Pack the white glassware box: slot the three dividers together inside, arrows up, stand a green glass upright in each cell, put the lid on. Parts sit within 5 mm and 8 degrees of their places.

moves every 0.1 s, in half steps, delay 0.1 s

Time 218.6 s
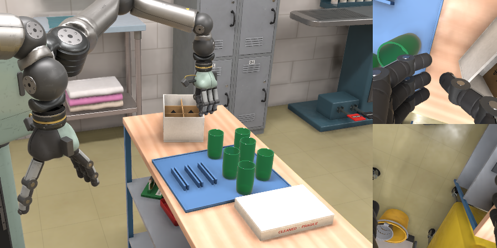C527 R441636435500600501565499576126t500425645i523574647m500574647r477574647e381545393 L523671616506599490442511581009t500515645i523487647m500488646r477488647e446577622

L558510426502466499500
L549518438502472499500
L534522457499480498500
L518520474499488498500
L504512491
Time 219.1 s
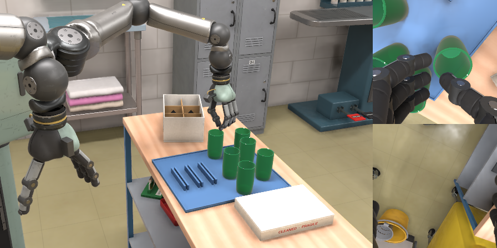C527 R441636435500600501565499576126t500425645i523574647m500574647r477574647e381545393 L537676600508599492423511563009t500515645i523487647m500488646r477488647e460584618

L498504499
hold
hold
L498508499t500502500i500498500m500498501r500498500
L496520501t500503500i500497500m500497501r500497500
L496528501m500497500
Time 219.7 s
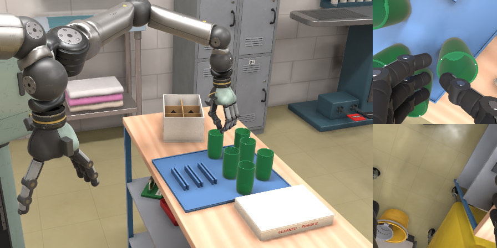C527 R441636435500600501565499576126t500425645i523574647m500574647r477574647e381545393 L537678600508599493423511562009t500515645i523487647m500488646r477487647e461585618

L498530501
L498524501
L498514501
L496504499
hold
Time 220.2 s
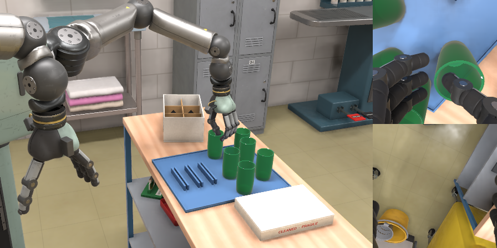C527 R441636435500600501565499576126t500425645i523574647m500574647r477574647e381545393 L537685600508599493423511562015t500517645i523485647m500485646r477485647e463586617

hold
hold
Lt500496500i500504500m500503500r500504500
L498498501t500494500i500506500m500505500r500506500
hold
Lt500494500i500506500m500505500r500506500
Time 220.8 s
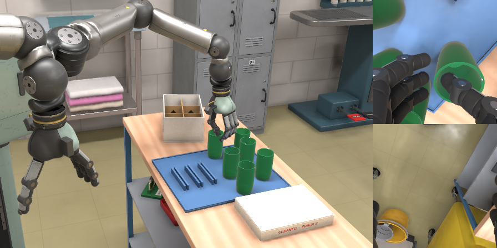C527 R441636435500600501565499576126t500425645i523574647m500574647r477574647e381545393 L537685600509599493423511562010t500515645i523487647m500487647r477487647e463586617

Lt500494500i500506500m500505500r500506500
Lt500494500i500506500m500505500r500505500
L498492499t500500499m500505500
L498480499t500490495i500505497m500505497r500505497
L496462501t500481489i500508495m500510495r500509495
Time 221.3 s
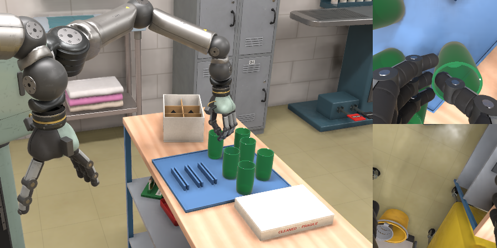C527 R441636435500600501565499576126t500425645i523574647m500574647r477574647e381545393 L537685600508599493423511562000t500510646i523495647m500492647r477495647e463586617

L493442504500498500500t500473484i500512493m500513493r500512493
L485426514500492500500t500476485i500509495m500516492
L473414528500486500500m500517492r500507497e465452508
L460420542500480500500t500478487e454430505
L447432554500472500500e443432505
